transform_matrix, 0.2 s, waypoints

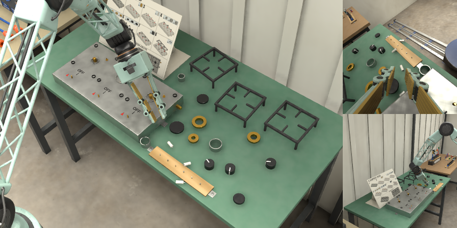R 725 16 113, -17 -68 -71, -68 60 -41, 32. Camera 22 -810 1435, 43 46 -78, 67 -74 -6
matrix: -0.711 -0.681 -0.173 0.725 -0.414 0.605 -0.681 0.016 0.568 -0.412 -0.712 0.113; gripper: 0.032

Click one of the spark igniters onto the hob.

matrix: -0.456 -0.870 -0.189 0.718 -0.518 0.432 -0.739 -0.012 0.724 -0.239 -0.647 0.108
